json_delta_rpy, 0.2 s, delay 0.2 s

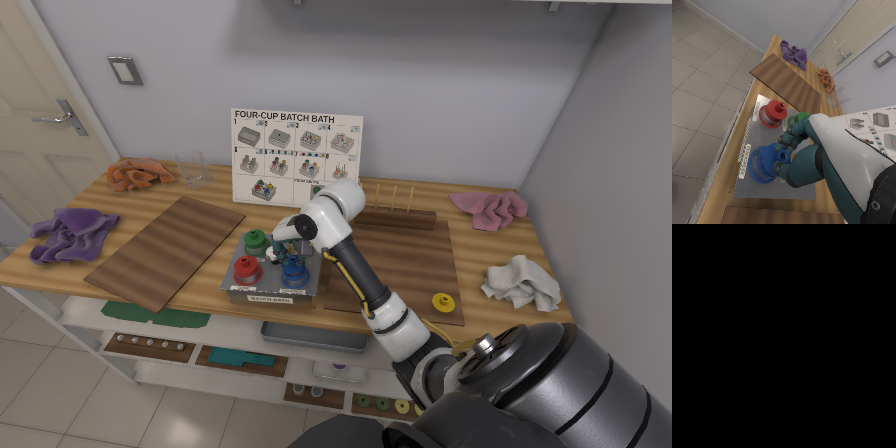R 465 -241 145, 0 1 -100, 87 50 1, 12, tips 15 33 124, 24 60 125, 6 60 125, -11 43 56, -22 42 51. Base. Head -37 45. Camera 56 -53 695, 57 -43 -70, -60 -80 0

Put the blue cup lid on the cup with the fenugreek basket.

{"arm": {"position": {"x": 0.2, "y": 0.1, "z": -4.2}, "grip": 0.00}}
